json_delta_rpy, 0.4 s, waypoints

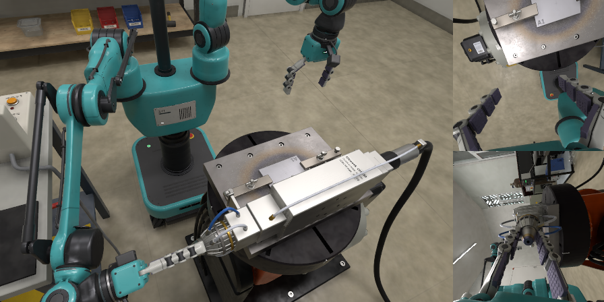R 743 -117 67, -4 100 1, -34 -1 -94, 34. L 431 334 166, 0 0 -100, 0 -100 0, 116. Camera 928 -163 642, -56 29 -77, 38 92 7

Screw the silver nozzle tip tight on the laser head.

{"right": {"position": {"x": -0.8, "y": -0.7, "z": -0.5}, "rotation": {"roll": -0.2, "pitch": -0.8, "yaw": 0.2}, "grip": 0.47}, "left": {"position": {"x": 0.3, "y": -0.3, "z": 0.0}}}
